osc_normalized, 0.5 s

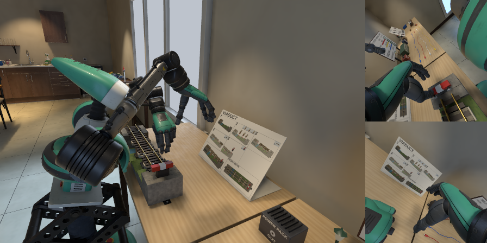R 400 -282 356, 0 0 -100, 100 0 0, 96, tips 15 -12 123, 21 106 124, 4 106 125, -13 107 122, -28 104 102. L 310 -201 226, 3 -2 -100, -1 100 -2, 34, tips 15 -22 125, 23 -71 125, 6 -71 125, -10 -40 65, -21 -39 57. Base. Camera 77 -865 594, 41 84 -35, 90 -43 2

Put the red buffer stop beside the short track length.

[0.000, 0.000, 0.000, 0.000, 0.000, 0.000, -1.00, 0.000, 0.000, 0.000, 0.000, 0.000, 0.000, 0.000, 0.000, 0.000, 0.000, 0.000, 0.000, 0.000, 0.000, 0.000, 0.001, 0.001, 0.047, 0.000, 0.000, 0.000, 0.29, 0.000, 0.000, 0.000, 0.000, 0.000, 0.000, 0.000, 0.000, 0.000, 0.000, 0.000, 0.000, -0.002, 0.001, 0.010, 0.000, 0.000, 0.000]
